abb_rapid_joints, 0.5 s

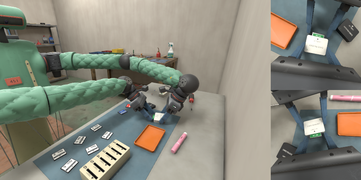R joints 91 6 -96 87 -130 67 74, 873 268 19, 64 20 -74, 30 -95 0, 54. L joints 90 32 -94 59 -68 107 -134, 929 286 18, -45 -14 -88, -30 95 0, 69. Torso joints 538. Camera 1121 -255 393, -51 78 -38, 84 54 -1
T_ROB_R: MoveAbsJ [90.7,5.9,-96.5,86.8,-130.0,67.5,74.2], vmax, fine, tool0;
T_ROB_R: g_MoveTo 54.3;
T_ROB_L: MoveAbsJ [90.4,32.4,-93.5,58.9,-68.4,106.8,-133.6], vmax, fine, tool0;
T_ROB_L: g_MoveTo 68.8;
Set_torso [537.8];

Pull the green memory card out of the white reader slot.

T_ROB_R: MoveAbsJ [90.5,5.7,-96.5,86.1,-130.0,67.1,73.8], vmax, fine, tool0;
T_ROB_L: MoveAbsJ [90.4,32.3,-93.5,58.7,-68.4,106.9,-133.7], vmax, fine, tool0;
T_ROB_L: g_MoveTo 58.8;
